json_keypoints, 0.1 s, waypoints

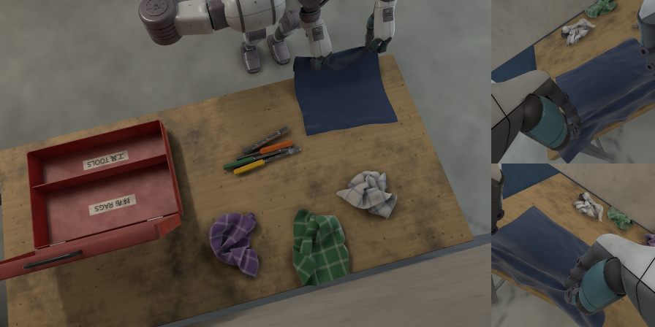R 643 -34 899, -9 6 -99, 99 -5 -9, 0, tips 23 50 152, 31 69 155, 6 62 151. L 648 157 901, -9 -5 -99, -100 5 8, 0, tips 22 -54 150, 30 -70 154, 5 -64 152. Base. Camera 1274 -449 2020, -29 5 -96, 30 95 -4
{"right": {"points": [653.3, -41.2, 1018.7, 632.8, -34.0, 900.3, 652.7, -34.9, 898.5], "thumb": [23.3, 50.3, 151.7], "index": [30.8, 68.7, 154.6], "middle": [6.0, 61.6, 151.1]}, "left": {"points": [658.6, 163.4, 1020.3, 638.2, 158.0, 901.7, 658.1, 156.9, 900.0], "thumb": [21.9, -54.1, 150.3], "index": [30.0, -70.5, 154.4], "middle": [5.3, -64.4, 152.2]}, "base": [0.0, 0.0, 0.000]}

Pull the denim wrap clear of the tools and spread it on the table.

{"right": {"points": [657.0, -41.5, 1026.5, 630.6, -34.2, 909.2, 650.4, -35.1, 906.4], "thumb": [25.2, 76.6, 140.1], "index": [29.0, 47.8, 145.4], "middle": [6.6, 59.0, 149.3]}, "left": {"points": [661.3, 161.6, 1027.7, 635.3, 157.5, 910.2, 655.1, 156.4, 907.6], "thumb": [25.2, -76.0, 140.3], "index": [29.5, -51.1, 146.1], "middle": [6.0, -59.2, 149.5]}, "base": [0.0, 0.1, -0.001]}
